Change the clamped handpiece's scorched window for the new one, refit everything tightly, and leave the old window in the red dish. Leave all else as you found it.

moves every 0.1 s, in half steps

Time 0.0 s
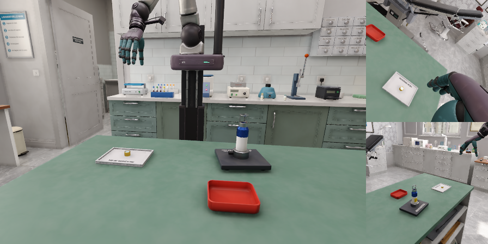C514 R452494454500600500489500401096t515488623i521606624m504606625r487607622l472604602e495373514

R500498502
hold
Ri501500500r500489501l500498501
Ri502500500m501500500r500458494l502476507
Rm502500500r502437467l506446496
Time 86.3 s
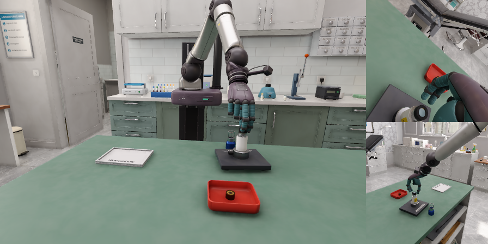C514 R546544400500600500495500400038t515520624i524573626m506574625r490541564l478540559e539435495

R496464526500474500500r500499501
R496472548500464500500
R493482568500456500500r500499501
R494490583500452498500r500500501
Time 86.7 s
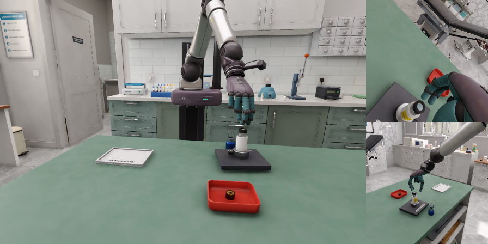C514 R546539405500600500510500401039t515520624i524574626m506574625r490540566l479539559e528429498

R495496589500450498500
R495498589500450500500
R496502585500450500500
R497510579500450500500
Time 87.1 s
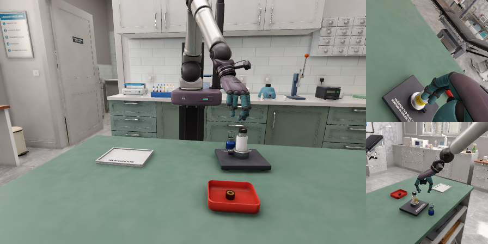C514 R545539418499600500536500407039t515520624i524574626m506574625r490540566l479539559e511425501

R497520569500450498500
R498532557500450498500
R497542544500450498500
R497552532500452498500
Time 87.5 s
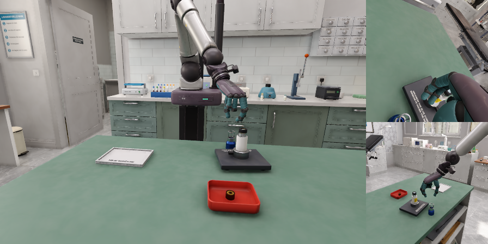C514 R545544427499600500559501419039t515520624i524574626m506574625r490540566l479539559e494428499

R497554522500458498500
R499548512498466498500
R501536506498476498500
hold
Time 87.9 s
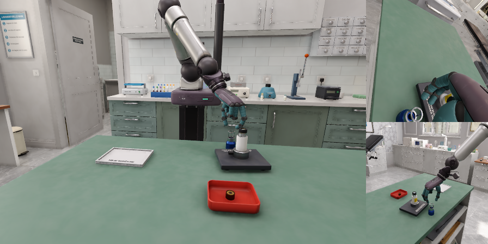C514 R545552430500600500574500433039t515520624i524574626m506574625r490540566l479539559e481436491

hold
hold
hold
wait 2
R498508502t500497500i500503500m500503500
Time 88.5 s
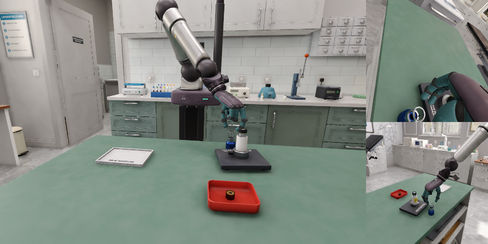C514 R545553430500600500576500435039t515520624i524574626m506574625r490540566l479539559e479438490

R495516503
R495534503
R497548503
R498562502
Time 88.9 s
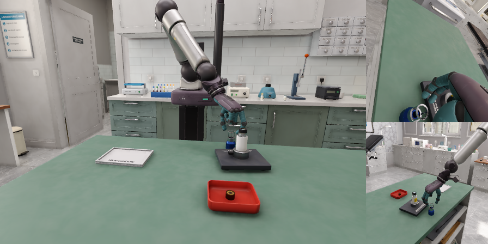C514 R545557430500600500576500435044t515517624i524576626m506576625r490540566l479539559e479440488

R498568502
R500564502
R500554502
R500540502
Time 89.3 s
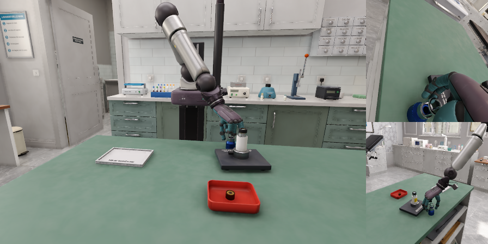C514 R545567430500600500576500435044t515517624i524576626m506577625r490540566l479539559e480446481

R500526502
R498514502
hold
hold
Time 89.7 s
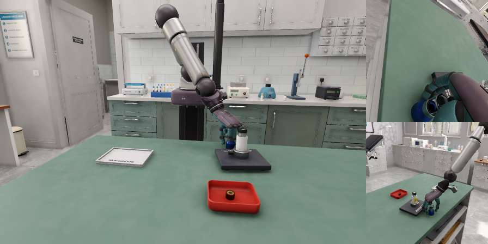C514 R545570430500600500576500435044t515517624i524576626m506577625r490540566l479539559e480448479

hold
Rt500505501i500494500m500494500
Rm500490500
Rt500505500i500494500m500495500
Rt500505500i500494500m500495500
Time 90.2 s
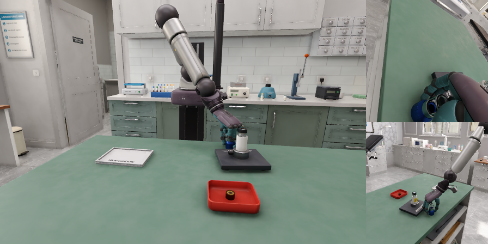C514 R545570430500600500576500435033t515522625i524570626m506569625r490540566l479539559e480448479

Rt500505500
Rt500504499i499498499m500498499
Rt501511497i499496498m500496498r500500497l500500498
Rt501517495i499493498m500493497
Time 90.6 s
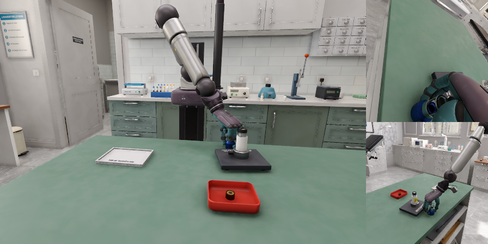C514 R545571430500600500576500435030t515523624i524569625m506568625r490540565l479539559e480448479

Ri499492498r500500497l501500497
R500490502t501516496i499491498m500491497r500500497
R500482502500498500500i499490498r500500497l501501498
R500468502500490500500r500500497l500500498
